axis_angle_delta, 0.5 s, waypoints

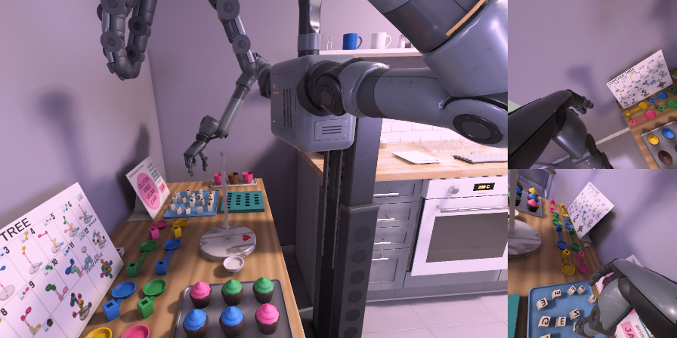R 397 -393 181, 0 1 -100, 82 57 1, 42, tips 17 4 123, 27 82 125, 6 44 75, -13 40 67. L 391 463 571, 0 0 -100, -100 0 0, 96, tips 17 13 122, 29 -106 123, 6 -107 125, -18 -107 121. Base. Camera 395 752 549, -21 -93 -31, -97 23 -3

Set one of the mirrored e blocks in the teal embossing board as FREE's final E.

right position: -0.2 -0.4 -4.0; rotation: -0.08 0.00 1.00 4.1; gripper: 1.9; thumb: 0.0 1.5 0.0; index: -0.1 -1.4 0.0; ring: 0.0 0.0 0.1
left position: 0.0 0.0 0.0
base: 0.0 0.0 0.0
